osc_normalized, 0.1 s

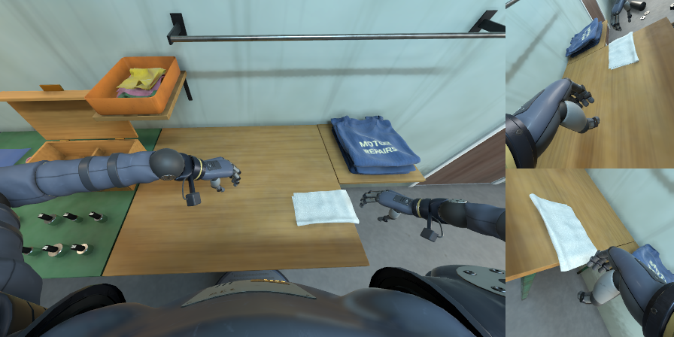R 340 -470 836, 4 6 -100, 79 61 7, 57, tips 15 11 124, 21 83 125, 4 83 125, -13 83 121, -28 85 110. L 408 64 961, 5 -9 -99, -45 89 -10, 31, tips 15 -24 125, 21 -69 126, 4 -70 125, -13 -70 122, -28 -73 110. Base. Head -3 54. Camera 123 -3 1455, 58 -3 -81, -5 -100 0

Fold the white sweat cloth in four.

[0.011, 0.001, -0.004, 0.027, -0.037, 0.083, -0.21, 0.000, 0.000, 0.000, 0.000, 0.000, 0.000, 0.000, 0.000, 0.000, 0.000, 0.000, 0.000, 0.000, 0.000, 0.000, 0.000, 0.000, 0.000, 0.000, 0.000, 0.000, 0.36, 0.000, 0.000, 0.000, 0.000, 0.000, 0.000, 0.000, 0.000, 0.000, 0.000, 0.000, 0.000, 0.000, 0.000, 0.000, 0.000, 0.000, 0.000, 0.000, 0.000]
